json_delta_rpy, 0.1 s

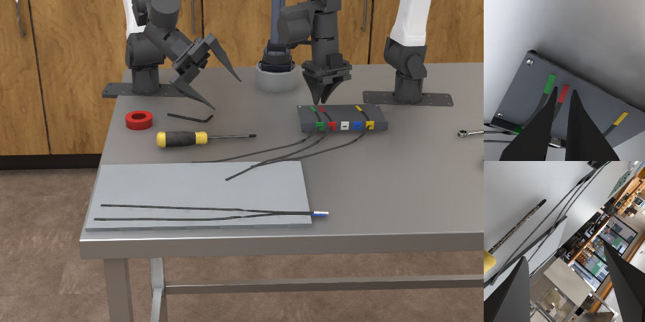R 253 -93 81, 46 75 -47, -42 65 63, 75. L 155 102 27, 15 10 -98, -47 88 2, 15. Camera 1754 105 754, -87 -9 -48, -10 99 -1

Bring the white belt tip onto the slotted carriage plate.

{"left": {"position": {"x": 12.6, "y": 0.0, "z": 7.3}, "rotation": {"roll": 1.3, "pitch": -0.7, "yaw": -2.3}, "grip": 0.33}}
